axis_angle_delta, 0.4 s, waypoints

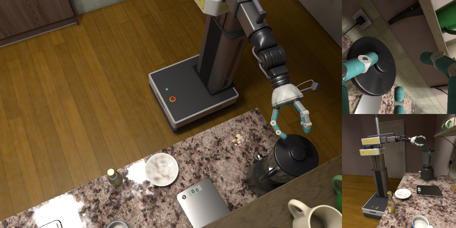R 190 842 442, 13 95 -28, 88 2 48, 74, tips 0 -45 146, 39 22 147, -39 23 147. Camera 720 966 1268, -21 -38 -90, -90 44 3

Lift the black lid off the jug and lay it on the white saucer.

position: 0.9 6.2 -4.3; rotation: -0.97 0.18 -0.14 11.0; gripper: 7.4; thumb: 0.0 0.0 0.0; index: 0.0 0.0 0.0; middle: 0.0 0.0 0.0
